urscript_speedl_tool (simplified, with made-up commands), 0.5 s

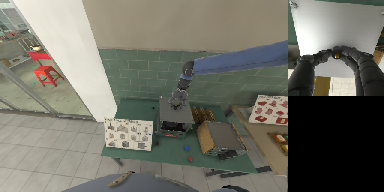R 268 651 515, -1 100 -1, 100 1 -10, 20, tips 0 -21 176, 15 21 177, -15 21 178. Base. Camera 976, 0 72 70, 100 0 0

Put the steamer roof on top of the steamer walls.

speedl(in_tool([0.000, 0.001, 0.005, 0.00, 0.00, 0.00]), a=5)
rq_move(214)
set_thumb([0.000, -0.060, 0.027])
set_index([0.000, 0.050, 0.019])
set_middle([0.000, 0.051, 0.018])
set_base([0.000, 0.000, 0.000])
